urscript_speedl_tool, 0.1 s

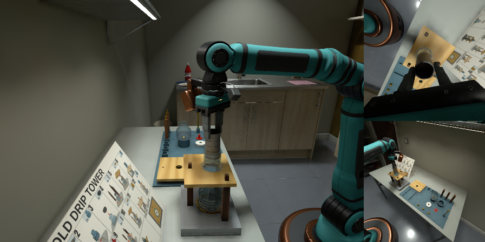R 90 262 632, 1 100 -1, -71 0 -71, 47. Camera 562, -1 33 94, 100 2 0

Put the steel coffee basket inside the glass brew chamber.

speedl(in_tool([0.000, 0.005, 0.092, 0.00, 0.00, 0.00]), a=5)
rq_move(165)
